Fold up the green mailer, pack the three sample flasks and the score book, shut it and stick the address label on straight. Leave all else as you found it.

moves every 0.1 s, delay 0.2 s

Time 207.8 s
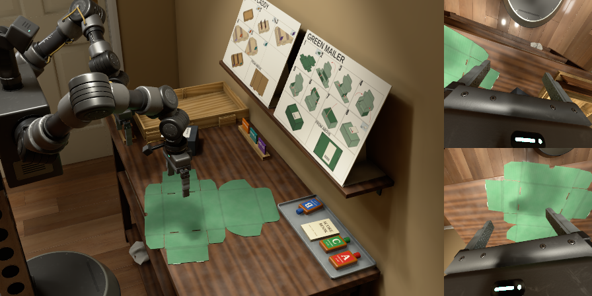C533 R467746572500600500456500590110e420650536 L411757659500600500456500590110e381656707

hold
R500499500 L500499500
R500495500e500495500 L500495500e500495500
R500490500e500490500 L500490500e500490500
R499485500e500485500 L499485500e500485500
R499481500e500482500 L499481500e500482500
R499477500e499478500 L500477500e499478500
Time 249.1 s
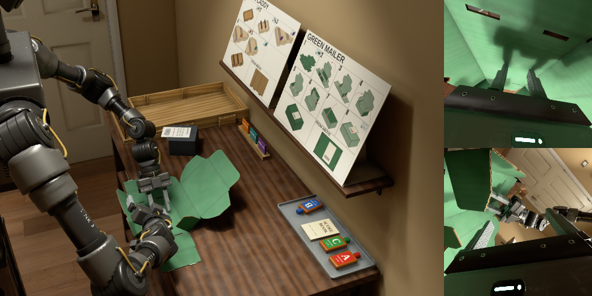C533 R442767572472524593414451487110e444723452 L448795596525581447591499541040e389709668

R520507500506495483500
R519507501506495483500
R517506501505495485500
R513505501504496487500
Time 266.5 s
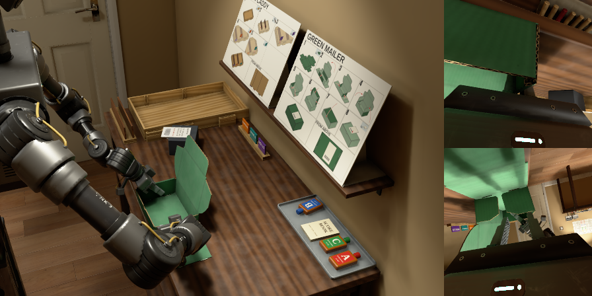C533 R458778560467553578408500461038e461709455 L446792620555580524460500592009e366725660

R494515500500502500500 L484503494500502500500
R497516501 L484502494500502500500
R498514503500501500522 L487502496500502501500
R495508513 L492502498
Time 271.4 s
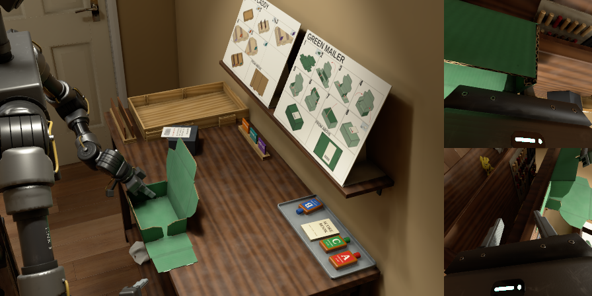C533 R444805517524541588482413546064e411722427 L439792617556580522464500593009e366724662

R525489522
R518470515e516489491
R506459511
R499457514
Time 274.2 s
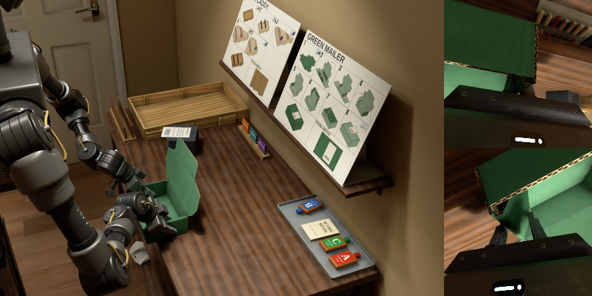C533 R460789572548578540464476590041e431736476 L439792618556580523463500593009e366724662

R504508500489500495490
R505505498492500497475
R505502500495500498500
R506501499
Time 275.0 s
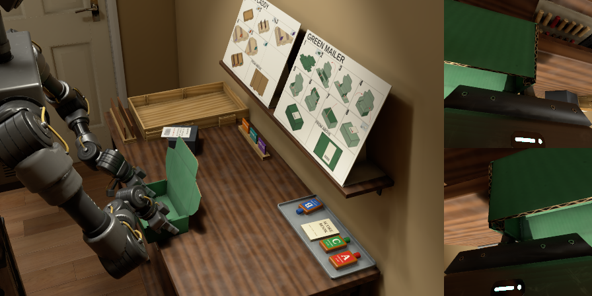C533 R463792571555580523462499593010e438733485 L439792619555580524461500592009e366724662

R505500499
R504503499
R504506499500501499495
R504506499500501499495
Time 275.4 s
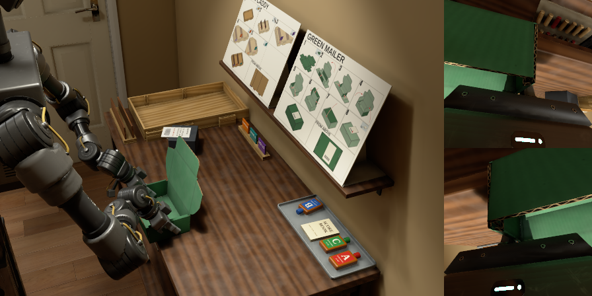C533 R464791570555580523462499593010e438733484 L439792618555580524460500592009e366725662

R504505499499502500495
R504505499499502500500
hold
hold
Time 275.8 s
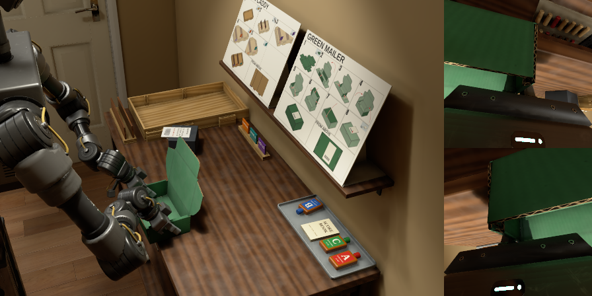C533 R464792570555580524461499592009e437733484 L439792618555580524461499592009e367724661

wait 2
R508501495500501500500 L506499494499501500500
R514497491500499500500 L514497490499499500500
R520494488 L520495486
R522494486501499500500 L521494484500499500500
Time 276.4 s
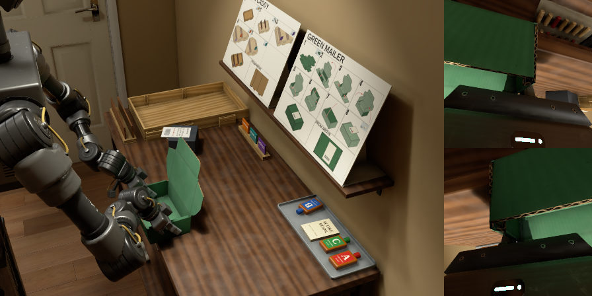C533 R467791568555580524460500591009e437734481 L443791616555580524460500592009e368726660

R526493483501498500500 L524493480500498500500
R530492481501498500500 L527492478500498500500
R534492479501498500500e497498478 L531491475500498500500
R537491477501498500500 L534491473500498500500
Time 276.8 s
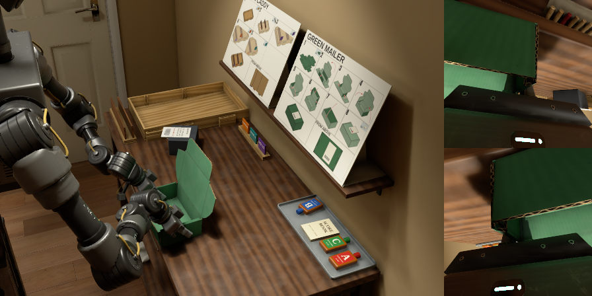C533 R477789562554580526457500590009e435734473 L451789609554580526458499591009e375728652

R538489476501498500500 L534489472500498500500
R536488478501498500500 L532488474499498500500
R532486481 L529487477499498499500
R527486483500499500500 L525487480
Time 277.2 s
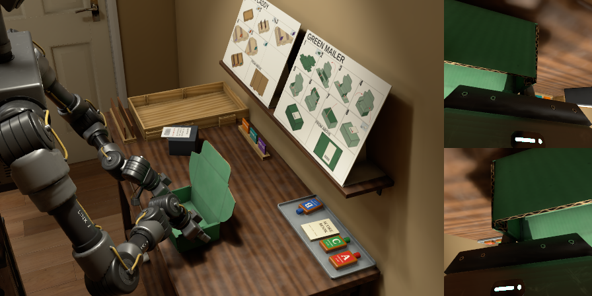C533 R492785553553580528454499589009e434733465 L465785599553580528454499589009e385730639

R524486485501499500500 L522486482500499500500
R522488487501499500500 L520488483500499500500
R519490489 L517490486500499500500
R516491491 L515491488
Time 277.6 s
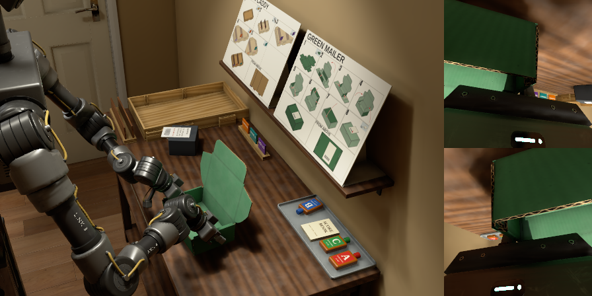C533 R502780546552580529452500588009e435732463 L474780592552580529452499588009e393729630

R514491492501499500500 L512492489
R511492494 L510493491499499500500
R507495497 L506496494
hold
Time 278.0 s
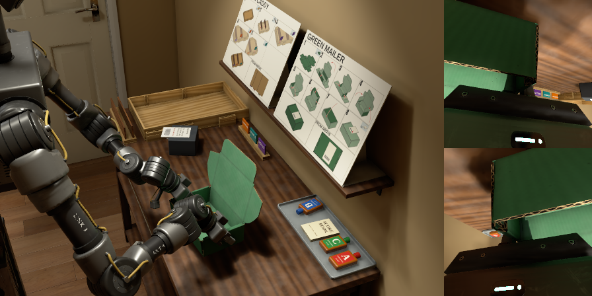C533 R509777542552580530451499587009e437731463 L480776587552580530451499587009e398728625

hold
hold
R499502501 L499502499
R499509501e502508498 L500509499e500508502
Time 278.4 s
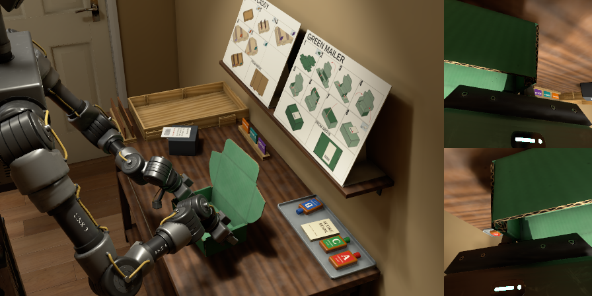C533 R509776542552580530451500587009e437731463 L480776587552580530451500587009e398728624

R499517501e502517498 L500518499e500517503
R499523501e501523500 L500523499e500524502
R500522502e499523500 L500522500e500523500
R499518501e499521501 L500518499e500520500
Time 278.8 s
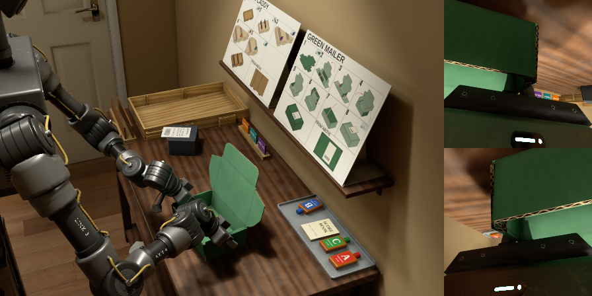C533 R509784542552580530451500587009e438736462 L480784587552580530451500587009e398733625

R499509501e499513501 L499509499e500512500
hold
hold
hold
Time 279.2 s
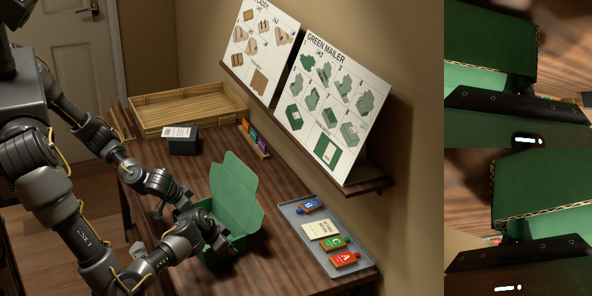C533 R509787542552580530451499587009e438742463 L480787587551580530450500587009e398739625

hold
R499500501 B501500503
B505500513
B510500529
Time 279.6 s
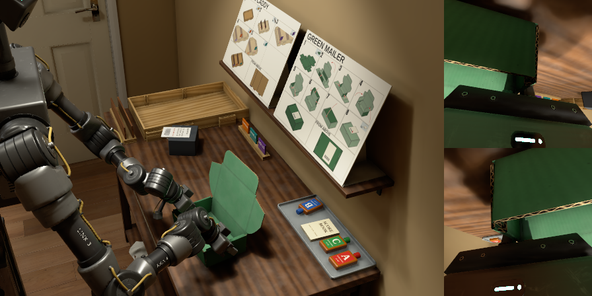C533 R509787543552580530450499587009e438741463 L480787588551580530450500587009e398739625

R500500504 L501501502 B516501545
B520501558
R500501504500500500500 B524501566
R499500503 B525502569
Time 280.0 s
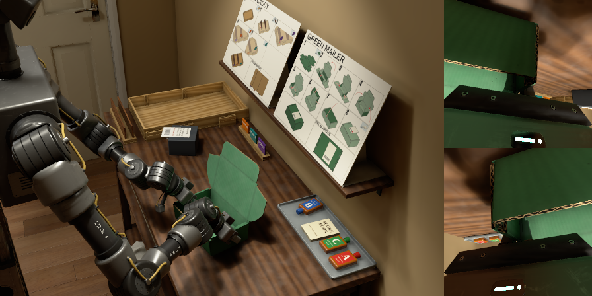C533 R513787564548580536441499580009e452741476 L479787605548580536440500580009e393739632

L499500499 B524502569
B522501561
B518501549
R498499499 B514501538
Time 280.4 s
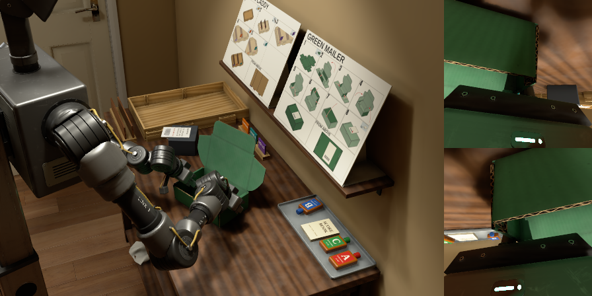C533 R515788599540580545426500567009e472741501 L473788633540581544426500567009e383739642

B507500521
R499499498 L500498497
L501498497
R499499498
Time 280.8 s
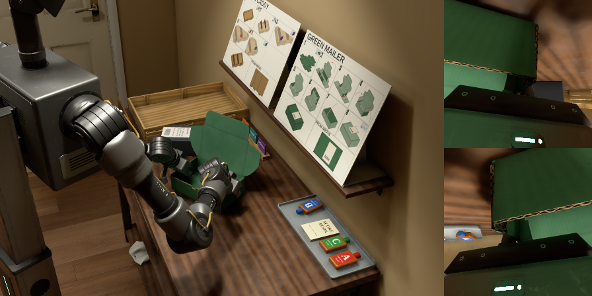C533 R513788613537580547421500561009e478741511 L469788643536581547421500561009e379739646

L501500499
hold
hold
hold
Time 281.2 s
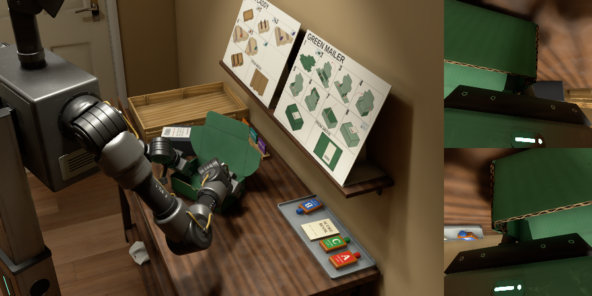C533 R514788612537580548421500562009e478741511 L469788642536580547421500561009e379739645

hold
R498501500 L500501500
R497502501 L500503502
R496504501 L499504502
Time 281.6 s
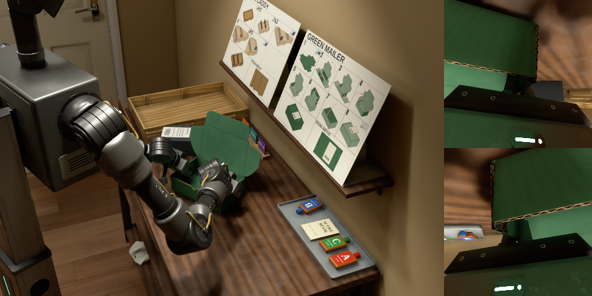C533 R513788612537580547421500562009e478741511 L469788642536580547421500562009e379739645

R495504501 L498504502
R496505501 L498505501
R496506501 L498506501
R497506501 L499507500
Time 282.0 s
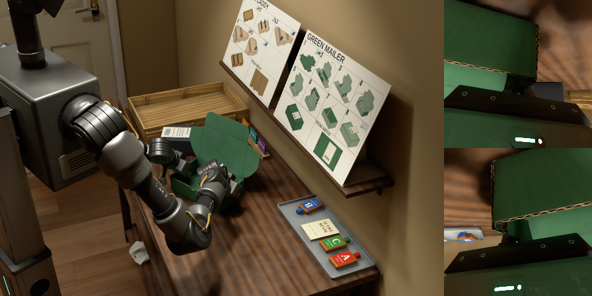C533 R512790612537580547422500562009e477742511 L468790643537580547422500562009e378740645

R498506500 L500506500
R498504500 L500504500
R498503500 L500503500
hold
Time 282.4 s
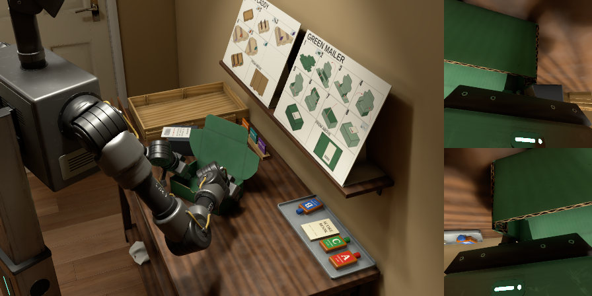C533 R512792612537580547422500562009e477742511 L468792643537580547421500562009e377740644

hold
R499501501500499501510 L501501501499499500510
R499501501500499501506 L501501501499499500506
hold
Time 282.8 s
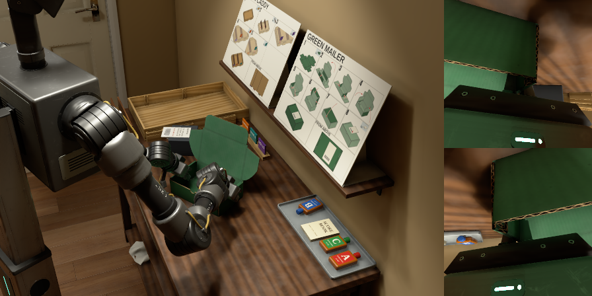C533 R512792612537580548421500562010e477742511 L468792643537580547421500562009e377740644

R500500499
L499500500
hold
hold
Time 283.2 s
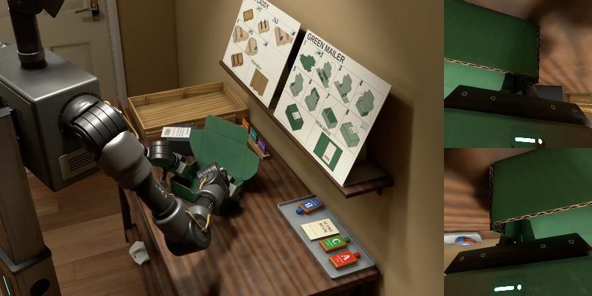C533 R512792612536580548421499561015e477742511 L468792643536581547421500561015e377740644

R500500500500500500493 L499500500500500500495
R500500500500500500493
R500500500500500500495
hold
L501499500500500500497
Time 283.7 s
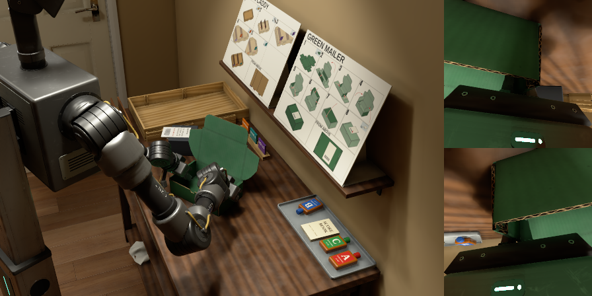C533 R512792612536580548421499561009e477742511 L468792643536581547421500561010e377740644

hold
R499501500 L501500499500501500495
R499506500 L500506499
R499512500500500500500 L500512499
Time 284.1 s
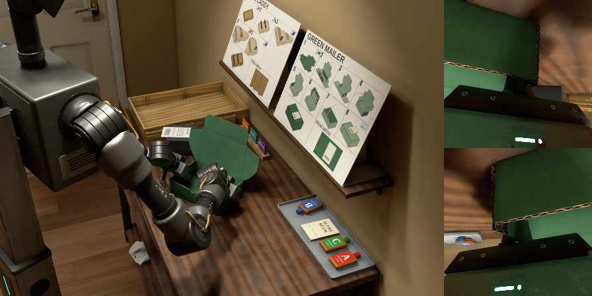C533 R512792612536580548421499561009e477742511 L468792643536581547421500561009e377740644

R499516500 L500514499500500500500
R499520500 L500518499
R499521500 L500520499
R499523500 L500521499
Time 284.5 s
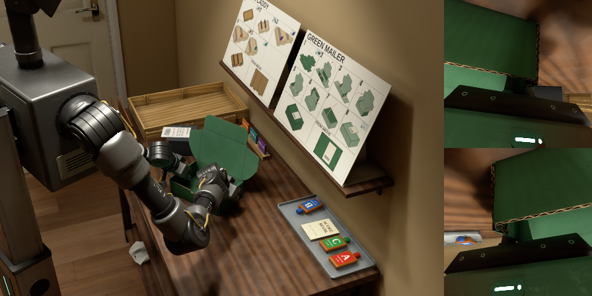C533 R512792612537579548421500562009e477741511 L468793643537580547421500561009e378740642

hold
R499521500 L500520499
R499514500 L500512499
R499506500 L500505499
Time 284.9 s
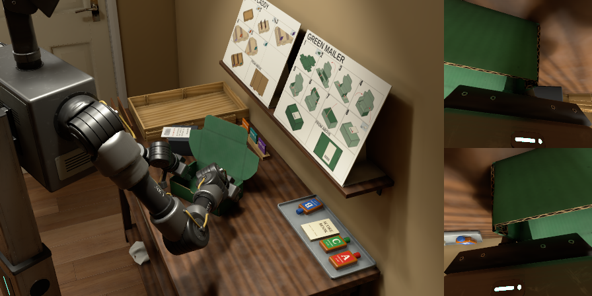C533 R512792612538579548421500562009e477742511 L468793643537580547421501561009e378741642

R499505500 L500503499
R499504500499500501500
hold
hold
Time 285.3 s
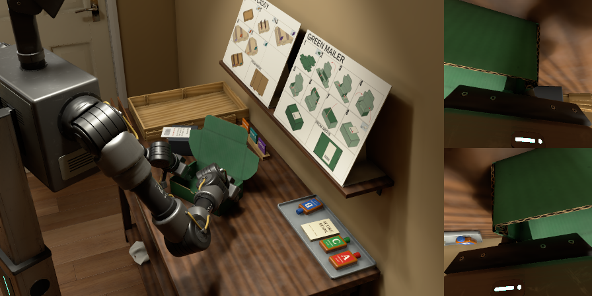C533 R512792612537579548421500562009e477742510 L468793643536580547421500561009e377741644

hold
R499506499499500501508 L501504500500500500508
R498507499 L501506501
R498510499 L501508501
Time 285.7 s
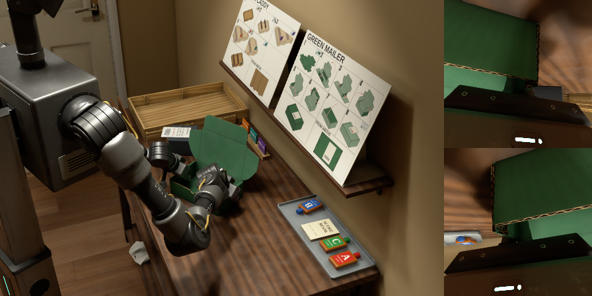C533 R512792612537579548421500562009e477742510 L468793643536580547421500561009e377740644

R498513499 L501511501
R499516499499500501508 L501514501500501501508
R499518499 L501516501
R499517500 L501516501500500500508
